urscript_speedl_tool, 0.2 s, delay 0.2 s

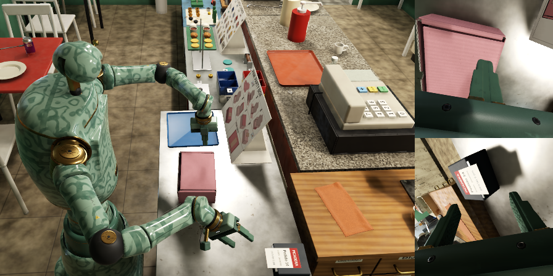R 143 1061 711, 71 70 -6, -68 71 16, 70. L 24 1069 1206, 7 100 0, 100 -7 2, 0. Base. Camera 2045, 2 66 76, 100 -3 0

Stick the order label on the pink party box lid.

speedl(in_tool([0.021, -0.005, 0.007, 0.08, -0.02, -0.07]), a=5) # right
rq_move(93) # right
speedl(in_tool([0.000, 0.000, 0.000, 0.00, 0.00, 0.00]), a=5) # left
rq_move(255) # left
set_base([0.000, 0.000, 0.00])
